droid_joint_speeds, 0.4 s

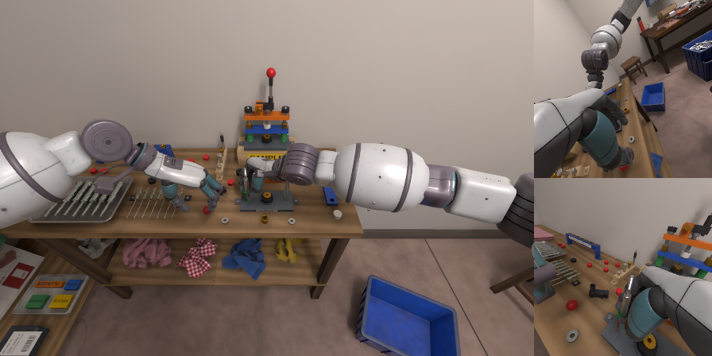R joints 93 39 -87 108 -136 44 -111, 697 62 61, -9 39 -92, 94 34 6, 15, tips 21 38 153, 34 73 155, 9 74 154. L joints 81 65 -62 119 97 -58 -36, 583 184 137, 1 -6 -100, -18 98 -6, 47, tips 21 -24 153, 34 -92 154, 9 -92 154. Torso joints 443. Base. Head 0 46. Camera 214 0 619, 69 0 -72, 0 -100 0

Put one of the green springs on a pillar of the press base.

[0.00, 0.00, 0.00, -0.01, 0.00, 0.00, 0.00, 0.81, -0.001, -0.047, 0.010, 0.003, 0.028, 0.005, 0.002, 0.029, 0.007, 0.00, 0.00, 0.00, 0.00, 0.00, 0.00, 0.00, 0.60, 0.000, 0.000, 0.000, 0.000, 0.000, 0.000, 0.000, 0.000, 0.000, 0.000, 0.000, 0.000, 0.000, 0.00, 0.00]
